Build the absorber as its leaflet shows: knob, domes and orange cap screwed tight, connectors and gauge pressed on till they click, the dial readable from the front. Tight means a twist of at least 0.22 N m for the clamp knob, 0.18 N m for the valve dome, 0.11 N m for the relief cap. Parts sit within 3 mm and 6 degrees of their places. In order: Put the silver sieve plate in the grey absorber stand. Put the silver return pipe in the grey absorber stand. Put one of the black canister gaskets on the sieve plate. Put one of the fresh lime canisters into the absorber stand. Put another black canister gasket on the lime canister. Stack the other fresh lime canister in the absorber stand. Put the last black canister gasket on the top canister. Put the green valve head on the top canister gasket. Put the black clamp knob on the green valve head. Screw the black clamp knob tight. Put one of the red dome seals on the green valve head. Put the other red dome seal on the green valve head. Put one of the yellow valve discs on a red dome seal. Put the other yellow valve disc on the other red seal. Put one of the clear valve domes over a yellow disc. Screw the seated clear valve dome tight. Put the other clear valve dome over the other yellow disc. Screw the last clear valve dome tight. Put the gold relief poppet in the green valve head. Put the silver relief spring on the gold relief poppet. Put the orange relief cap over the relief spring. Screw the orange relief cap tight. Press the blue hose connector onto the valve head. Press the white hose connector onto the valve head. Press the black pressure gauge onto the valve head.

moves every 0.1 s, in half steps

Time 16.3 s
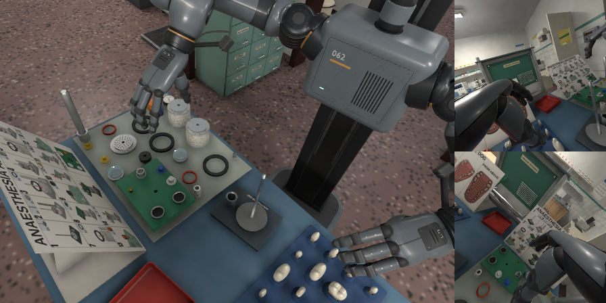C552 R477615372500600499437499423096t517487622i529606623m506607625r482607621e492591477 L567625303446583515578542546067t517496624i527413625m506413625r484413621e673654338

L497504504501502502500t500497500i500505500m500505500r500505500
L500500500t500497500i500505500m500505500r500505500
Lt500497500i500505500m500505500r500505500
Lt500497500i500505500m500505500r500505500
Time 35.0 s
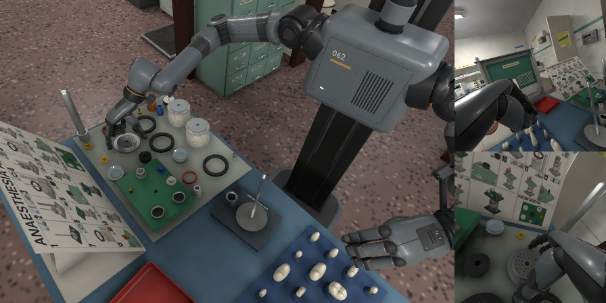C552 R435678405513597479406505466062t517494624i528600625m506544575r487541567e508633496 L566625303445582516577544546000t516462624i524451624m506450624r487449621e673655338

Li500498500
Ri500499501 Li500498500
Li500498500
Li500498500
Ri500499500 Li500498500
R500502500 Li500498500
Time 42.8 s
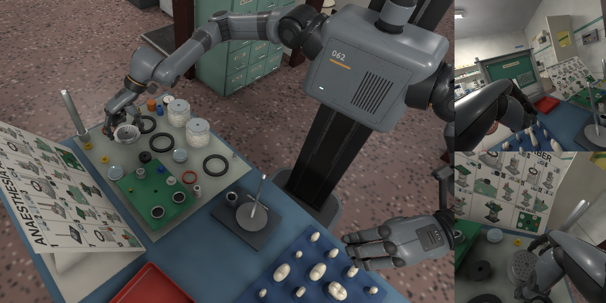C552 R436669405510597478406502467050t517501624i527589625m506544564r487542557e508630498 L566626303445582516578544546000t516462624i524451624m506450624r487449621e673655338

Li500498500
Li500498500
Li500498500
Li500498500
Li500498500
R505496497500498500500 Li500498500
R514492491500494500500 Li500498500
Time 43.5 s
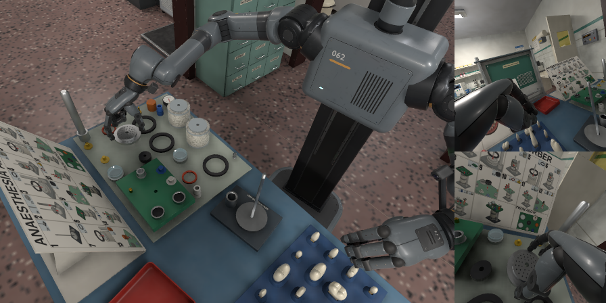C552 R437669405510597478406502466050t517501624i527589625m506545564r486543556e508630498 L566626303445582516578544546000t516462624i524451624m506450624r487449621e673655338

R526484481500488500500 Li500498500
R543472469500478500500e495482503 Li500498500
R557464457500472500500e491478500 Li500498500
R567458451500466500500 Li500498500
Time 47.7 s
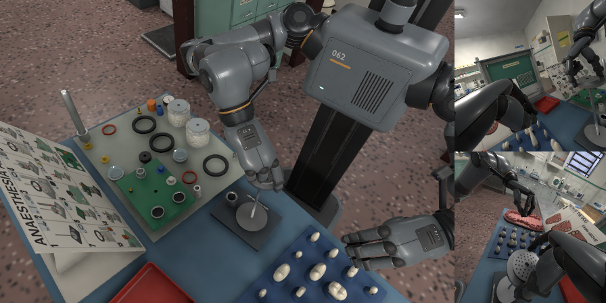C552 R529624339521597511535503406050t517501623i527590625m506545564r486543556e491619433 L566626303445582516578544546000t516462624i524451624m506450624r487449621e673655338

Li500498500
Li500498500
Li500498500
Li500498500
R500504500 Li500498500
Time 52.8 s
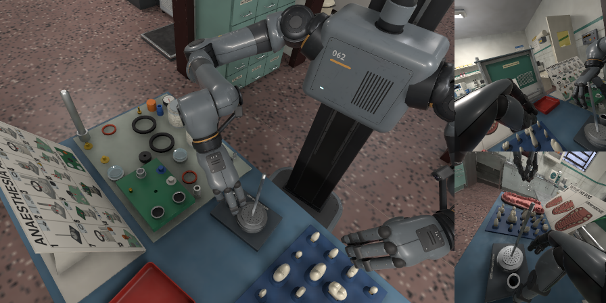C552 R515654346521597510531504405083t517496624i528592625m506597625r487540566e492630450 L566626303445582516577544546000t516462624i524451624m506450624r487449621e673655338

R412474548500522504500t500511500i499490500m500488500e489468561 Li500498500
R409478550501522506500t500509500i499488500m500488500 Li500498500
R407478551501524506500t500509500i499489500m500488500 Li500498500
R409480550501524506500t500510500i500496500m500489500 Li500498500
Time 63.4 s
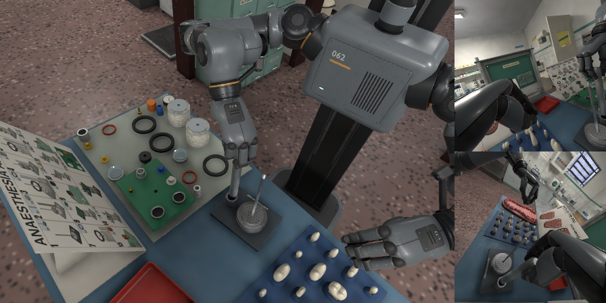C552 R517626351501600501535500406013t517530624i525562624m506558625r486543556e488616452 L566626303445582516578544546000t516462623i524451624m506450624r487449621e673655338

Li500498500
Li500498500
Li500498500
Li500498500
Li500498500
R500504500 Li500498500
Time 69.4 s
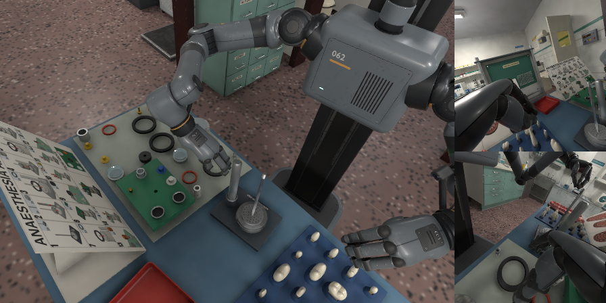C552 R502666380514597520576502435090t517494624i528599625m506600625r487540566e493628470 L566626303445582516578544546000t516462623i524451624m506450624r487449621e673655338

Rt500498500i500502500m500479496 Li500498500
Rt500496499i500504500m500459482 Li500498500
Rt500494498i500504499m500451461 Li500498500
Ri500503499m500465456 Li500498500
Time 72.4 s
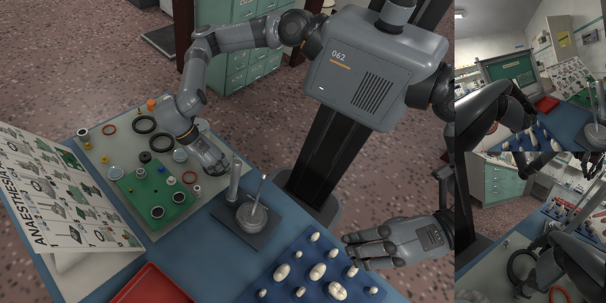C552 R504678383514597520576503435052t517501625i528593627m506545565r487542558e496632474 L566626303445582516578544546000t516462623i524451624m506450624r487449621e673655338

Li500498500
Li500498500
Li500498500
R501496502 Li500498500
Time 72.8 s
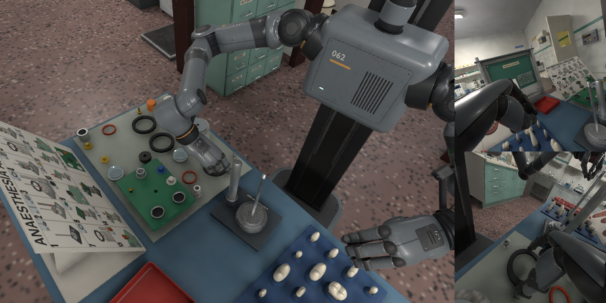C552 R504678383514597520576503435052t517501625i528593627m506545563r486543556e496632474 L566626303445582516578544546000t516462623i524451624m506450624r487449621e673655338

R501488502 Li500498500
R500472500 Li500498500
R499460498 Li500498500
R500462500 Li500498500
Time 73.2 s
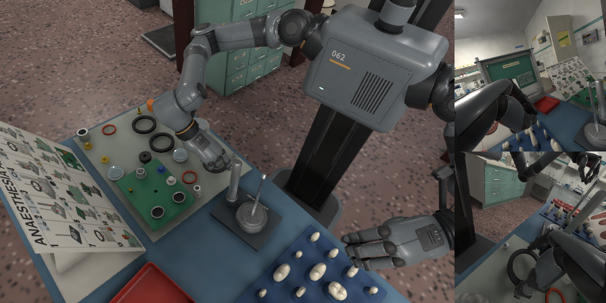C552 R504674384514597520576502435051t517502625i528593627m506545563r486543556e495630474 L566626303445582516578544546000t516462623i524451624m506450624r487449621e673655338

R500468500 Li500498500
R500480500 Li500498500
Li500498500
Li500498500
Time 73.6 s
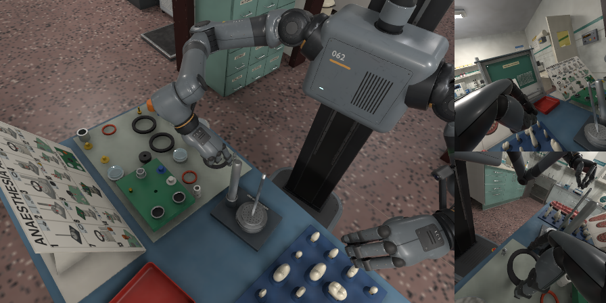C552 R504669383514597520576502435051t517502625i528593627m506545563r486543556e494628474 L566626303445582516578544546000t516462623i524451624m506450624r487449621e673655338

Li500498500
Li500498500
R500490500 Li500498500
R500476500 Li500498500
R500452500 Li500498500
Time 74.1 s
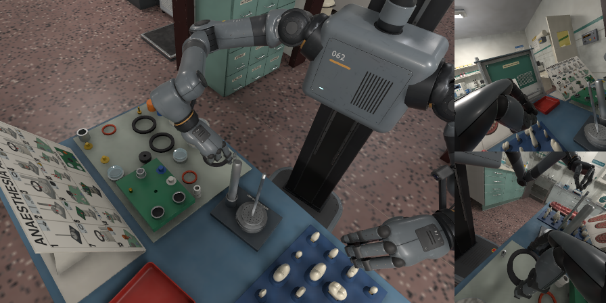C552 R504665383514597520576502435051t517502625i528593627m506545563r486543556e494627474 L566626303445582516578544546000t516462623i524451624m506450624r487449621e673655338

R500428500 Li500498500
R500410500i500497501 Li500498500
R500400500 Li500498500
R503400496500496500500e485464478 Li500498500
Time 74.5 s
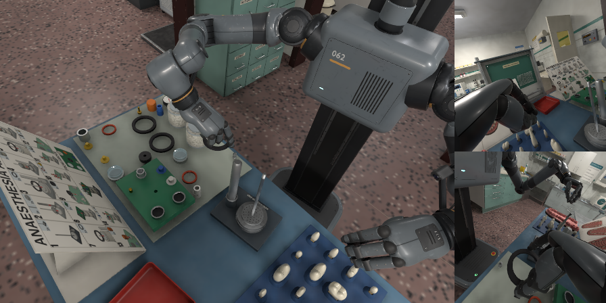C552 R504645383514597519576502435051t517502625i528593627m506545563r486543556e492621472 L566626303445582516578544546000t516462623i524451624m506450624r487449621e673655338

R507406488500492500500i500496500e484468466 Li500498500
R518426467502482499500 Li500498500
R533450447502472499500 Li500498500
R538464436501466502500 Li500498500
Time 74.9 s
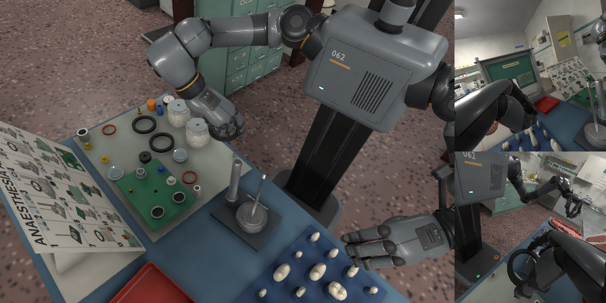C552 R508631377511597522584502445051t517502625i528593627m506545563r486543556e488617459 L566625304445582516578544546000t516462623i524451624m506450624r487449621e673655338

R539466433499464503500e496484393 Li500498500
R540466435500462500500e500462402 Li500498500
R542466438500462500500e505446412 Li500498500
R541468437498464501500e512440413 Li500498500
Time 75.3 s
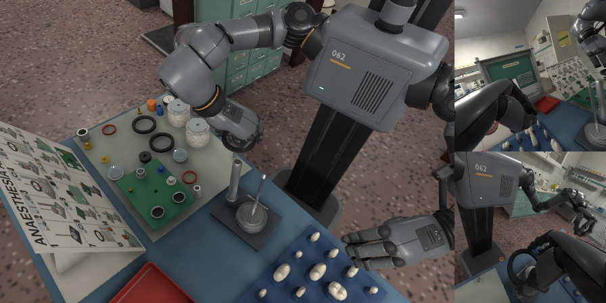C552 R518623361503597524597503475051t517502625i528593627m506545563r486543556e488610437 L566626303445582516578544546000t516462623i524451624m506450624r487449621e673655338

R540470435499464503500e521440413 Li500498500e502500499
R540476435499464503500e530442413 Li500498500e500500500
R542484434498464501500e539448418 Li500498500
R540498435498466501500e545450417 Li500498500
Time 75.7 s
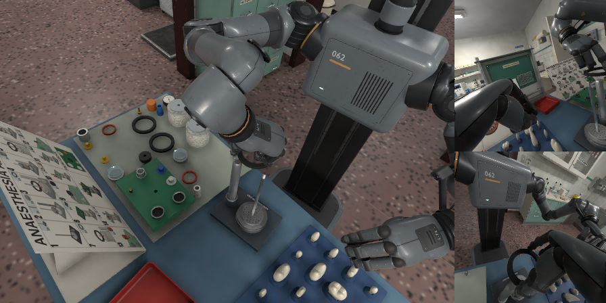C552 R525619348496597524600504498051t517502625i528593627m506545563r486543556e495597417 L566626303445582516578544546000t516462623i524451624m506450624r487449621e673655338

R538512440498468501500e548466424 Li500498500
R525544459498478501500e531500454 Li500498500
R510580484e506530488 Li500498500
R499600498 Li500498500
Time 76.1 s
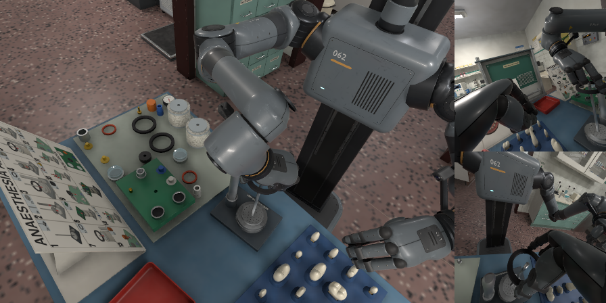C552 R531631339492597523599505515051t517502625i528593627m506545563r486543556e501596407 L567626303445582516577544546000t516462623i524451624m506450624r487449621e673655338

R499604503 Li500498500
R501604502 Li500498500
R502602499 Li500498500
R502596499i500496501e502538504 Li500498500
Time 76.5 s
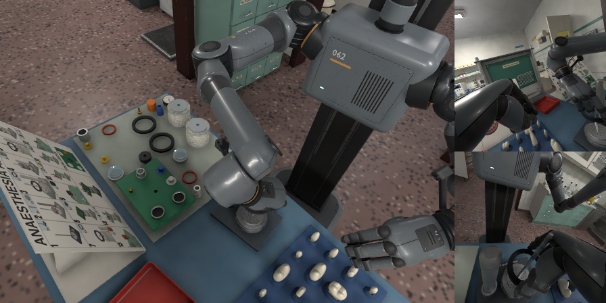C552 R530651339492597523599505514051t517502625i528593627m506545563r486543556e501608408 L566626303445582516578544546000t516462623i524451624m506450624r487449621e673655338

R501588502e502532504 Li500498500
R501566502t501503500 Li500498500
R500542500 Li500498500
R500520500 Li500498500
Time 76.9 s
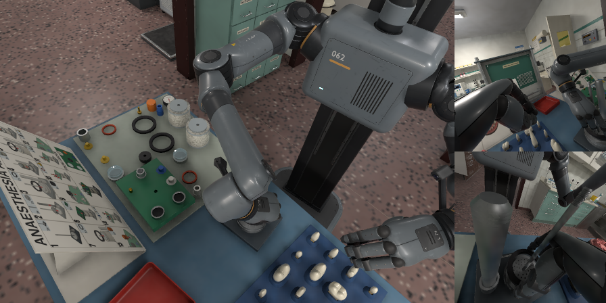C552 R530667339492597523599505514051t517501625i528593627m506545563r486543556e502613408 L566626303445582516578544546000t516462623i524451624m506450624r487449621e673655338

Li500498500
Rt500504500 Li500498500
Li500498500
Li500498500
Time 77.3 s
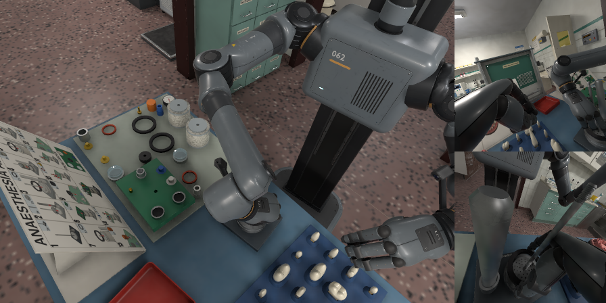C552 R530667339492597522599505514051t517501624i528593627m506545563r486543556e502614408 L566626303445582516578544546000t516462623i524451624m506450624r487449621e673655338

Li500498500
Rt501505501i500496500 Li500498500
Li500498500
R500500500 Li500498500
R497506499 Li500498500
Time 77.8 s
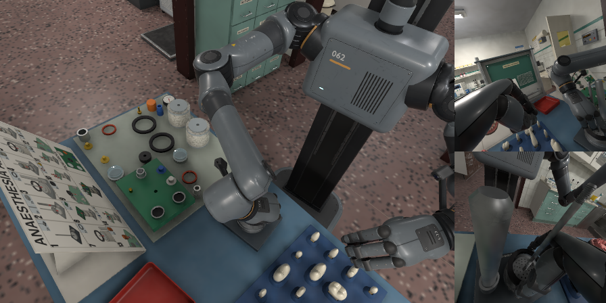C552 R530667339492597522599505514051t517502625i528593626m506545563r486543556e502614408 L566626303445582516578544546000t516462623i524451624m506450624r487449621e673655338

R496516497499500498500t500504500 Li500498500
R497520499 Li500498500
R500518500i500495500 Li500498500
R499510498t500505500 Li500498500
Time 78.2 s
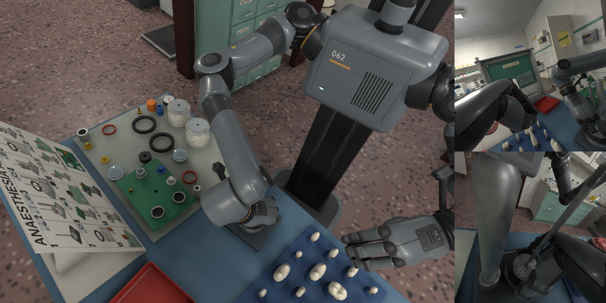C552 R530670339493597522599504514051t517502625i528593626m506545563r486543556e502616408 L566626303445582516578544546000t516462623i524451624m506450624r487449621e673655338

R498504496 Li500498500
R501500497t501507500i500494500 Li500498500
R504498500 Li500498500
R504498503i499493500 Li500498500
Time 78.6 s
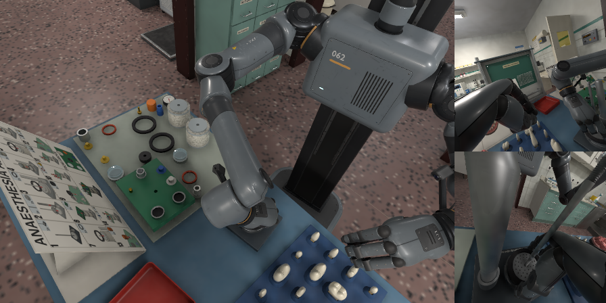C552 R530671338493597522599504514050t517502624i528592626m506545563r486543556e503616407 L566626303445582516578544546000t516462623i524451624m506450624r487449621e673655338

R502500504t500508500i499492500 Li500498500
R500500504 Li500498500
R497500504t500509500 Li500498500
R494500501 Li500498500
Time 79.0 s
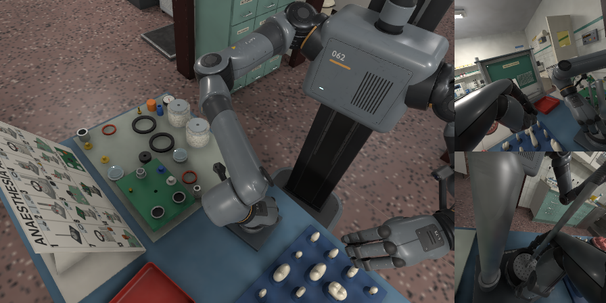C552 R530671339493597522599504514050t517502624i528592625m506545563r486543556e502616408 L566626303445582516578544546000t516462623i524451624m506450624r487449621e673655338

R495500498 Li500498500
Li500498500
R504498498 Li500498500
Li500498500
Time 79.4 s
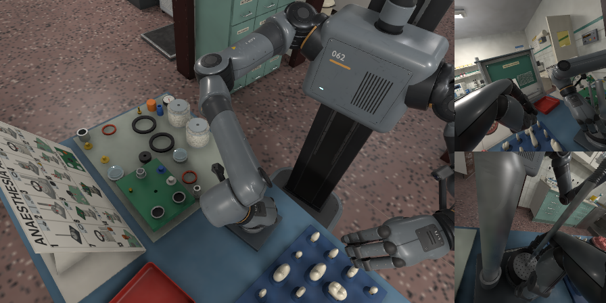C552 R530671339493597522599504514050t516502624i528592625m506545563r486543556e502616408 L566626303445582516578544546000t516462623i524451624m506450624r487449621e673655338

Li500498500
Li500498500
Li500498500
Rt502507501i499493501 Li500498500
Rt501503500i500497500 Li500498500
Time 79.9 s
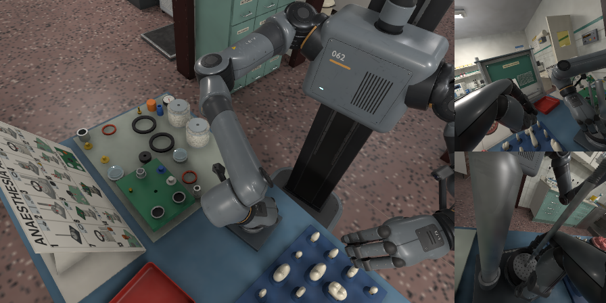C552 R530671339493597522599504514050t516502624i528592625m506545563r486543556e502616408 L566626303445582516578544546000t516462623i524451624m506450624r487449621e673655338

Rt500499500i500501500 Li500498500
Ri500501500 Li500498500
Rt499498500i500502500 Li500498500
Rt500498500i500502500 Li500498500
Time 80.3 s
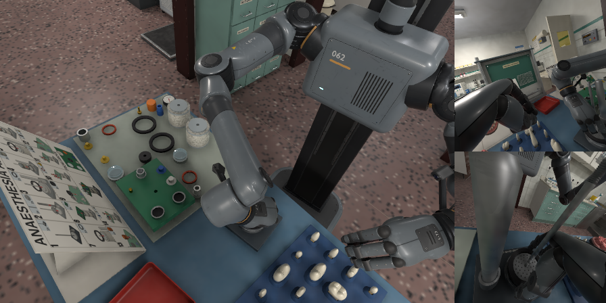C552 R530671339493597522599504514053t516500623i528594625m506545563r486543556e502616408 L566626303445582516578544546000t516462623i524451624m506450624r487449621e673655338

Rt500495500i500504500m500500501 Li500498500
Rt500493500i500505500m500499505r500499504 Li500498500
Rm500500506r500499505 Li500498500
Rm500500506r500499505 Li500498500
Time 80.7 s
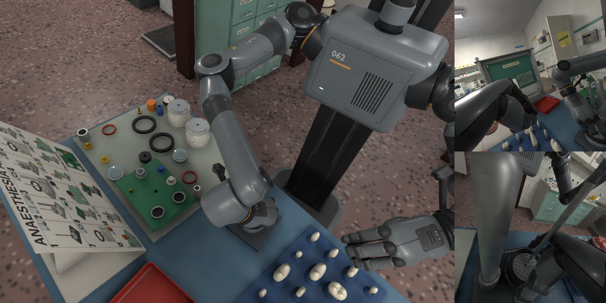C552 R530671339493597522599504514063t516493623i528600625m506545568r487542560e502616408 L566626303445582516578544546000t516462623i524451624m506450624r487449621e673655338

Rm500500506r500499505 Li500498500
R500490500m500499505r500499505 Li500498500
R500476500t501500500m500499504r500499504 Li500498500
R500450500r500499503 Li500498500
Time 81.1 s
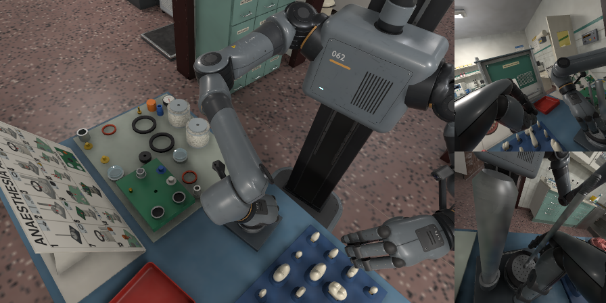C552 R530667339493597522599504514062t517493623i528600625m506544574r487541566e502615408 L566626303445582516578544546000t516462623i524451624m506450624r487449621e673655338

R500426500e493462499 Li500498500
R500406500e493452499 Li500498500
R500396500e496454500 Li500498500
R501396502e498454496 Li500498500
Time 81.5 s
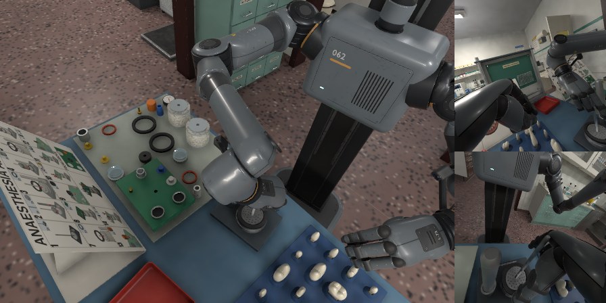C552 R530646339493597522599504514062t517493623i528600625m506544575r487540567e501606408 L566626303445582516578544546000t516462623i524451624m506450624r487449621e673655339

R499396503t500501500i500499500 Li500498500
R494406510502506499500 Li500498500
R485426520502512499500 Li500498500
R473456541502522499500 Li500498500
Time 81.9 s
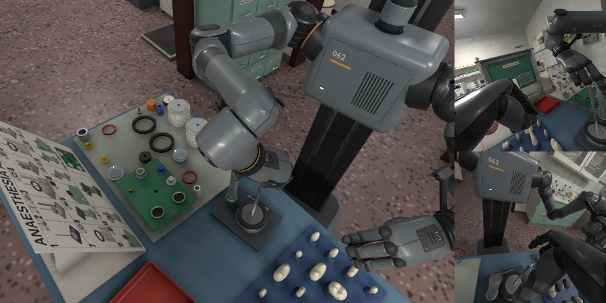C552 R529629341494597522599504510061t517494623i528599625m506544575r487540567e499598410 L566626303445582516577544546000t516462623i524451624m506450624r487449621e673655338

R462484560504532498500e455496579 Li500498500
R456500567504538498500e455498596 Li500498500
R456500567501538497500e461496600 Li500498500
R458502566501536497500 Li500498500
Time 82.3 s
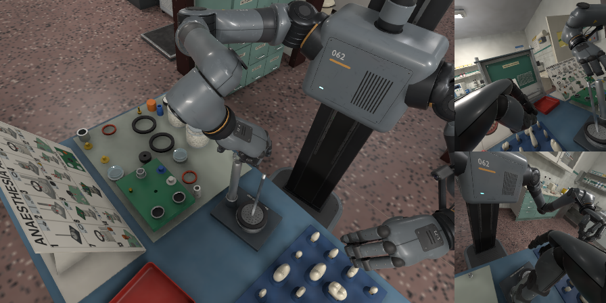C552 R520627355501597524599503484061t517494623i528599625m506544575r487540567e490597429 L566626303445582516578544546000t516462623i524451624m506450624r487449621e673655338

R460504565504536498500 Li500498500
R459506563504536498500 Li500498500
R459510563503538496500 Li500498500
R461516563501538497500 Li500498500
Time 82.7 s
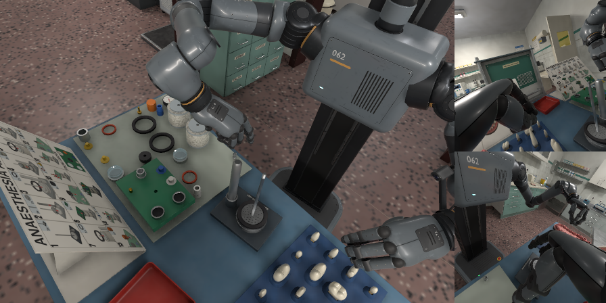C552 R510629371510597524588502453061t517494623i528599625m506544575r487540567e487596451 L566626303445582516578544546000t516462623i524451624m506450624r487449621e673655338

R463522562501536497500 Li500498500
R462526560502536499500e519474591 Li500498500
R464530559503536496500 Li500498500
R463534557501536497500 Li500498500
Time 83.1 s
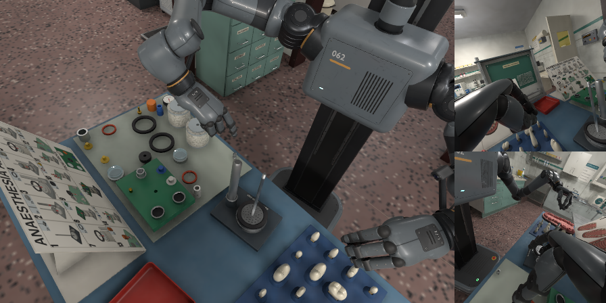C552 R503635384519596521572501431061t517494623i528599625m506544575r487540567e490591472 L566626303445582516578544546000t516462623i524451624m506450624r487449621e673655338

R465538556501536497500 Li500498500
R466540558501536497500 Li500498500
R465542556501538497500 Li500498500
R465544556502538499500 Li500498500
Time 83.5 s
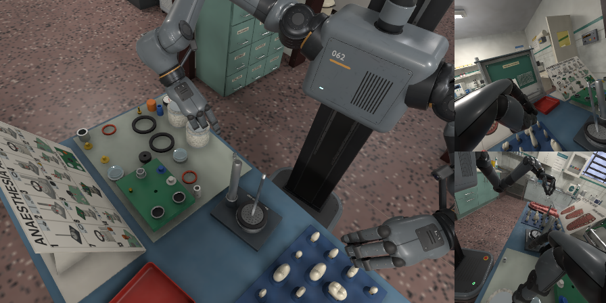C552 R496643394525596516553500415061t517494623i528599625m506544575r487540567e499584487 L566626303445582516578544546000t516462623i524451624m506450624r487449621e673655338

R467544556502536499500 Li500498500
R467544556499536498500 Li500498500
R467544556499536498500 Li500498500
R474534543502528499500 Li500498500
